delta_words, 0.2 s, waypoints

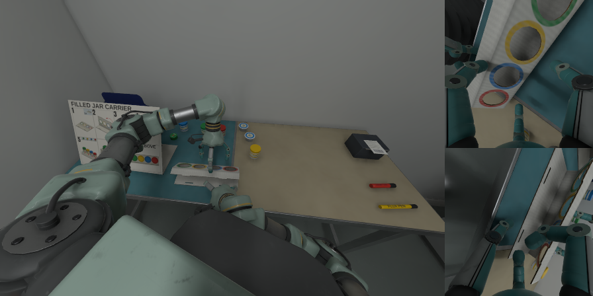R -23 552 283, -26 75 60, 18 -58 80, 22, tips 0 -19 155, 16 10 108, -16 9 109. L -41 513 414, -3 95 -31, -82 16 56, 115, tips 0 66 147, 57 -32 146, -57 -32 146. Base. Head 26 46. Camera 583, 0 72 69, 100 0 0

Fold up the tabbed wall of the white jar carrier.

R right 11 down 3 near 3 tipnear 1 cw 8 tipleft 4 open 7t500490501i500500500m500500500 L left 1 down 16 near 10 tipaway 0 close 3t500500500i496502501m500500500 B500500500
